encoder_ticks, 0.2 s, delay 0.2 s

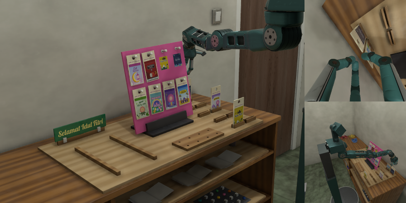R joints 18 75 22 -26 -55 -119, 758 -237 195, 33 6 -94, -40 91 -9, 13, tips 0 -9 153, 24 14 152, -8 4 153. Torso joints 631. Base. Camera -566 1298 676, 68 -67 -30, -71 -70 -4
2252,2898,2301,1754,1417,695,13,0,-9,153,24,14,152,-8,4,153,631,0,0,2048

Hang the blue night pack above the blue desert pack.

2252,2899,2322,1760,1396,683,13,0,-8,153,24,13,152,-6,4,153,596,0,0,2048
